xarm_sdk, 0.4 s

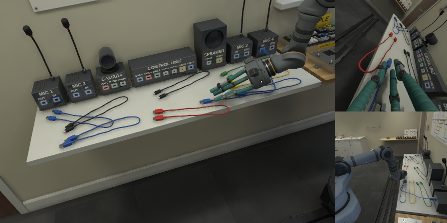R 746 169 801, 82 35 -45, 41 19 89, 27. Base. Camera 534 962 1389, 37 -68 -63, -91 -40 -11
arm.set_servo_cartesian([746.1, 168.8, 800.6, 116.7, 0.6, 113.3])
arm.set_gripper_position(179)
base.move(0.0, 0.0, 0.0)

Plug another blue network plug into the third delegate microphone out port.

arm.set_servo_cartesian([769.0, 175.0, 782.5, 116.7, 0.7, 120.4])
base.move(0.1, 0.0, 0.0)
